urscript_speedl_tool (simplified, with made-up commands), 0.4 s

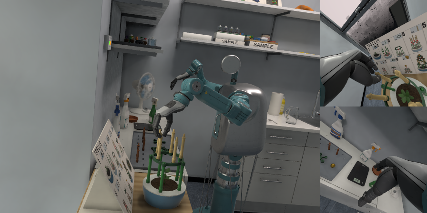R 179 259 1992, 0 100 0, -100 0 8, 96, tips 15 -12 123, 21 106 124, 4 106 125. L 43 309 982, -3 100 -2, 80 4 60, 17, tips 16 -31 124, 21 -63 125, 4 -62 125. Base. Camera 607, 2 20 98, 99 -12 0

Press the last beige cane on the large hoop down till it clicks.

right: speedl(in_tool([0.000, 0.000, 0.000, 0.00, 0.00, 0.00]), a=5)
right: rq_move(0)
right: set_thumb([0.000, 0.000, 0.000])
right: set_index([0.000, 0.000, 0.000])
right: set_middle([0.000, 0.000, 0.000])
left: speedl(in_tool([0.000, 0.000, 0.000, 0.00, 0.00, 0.00]), a=5)
left: rq_move(242)
left: set_thumb([-0.002, -0.017, 0.000])
left: set_index([0.000, 0.015, 0.000])
left: set_middle([0.000, 0.021, -0.001])
set_base([0.000, 0.000, 0.000])
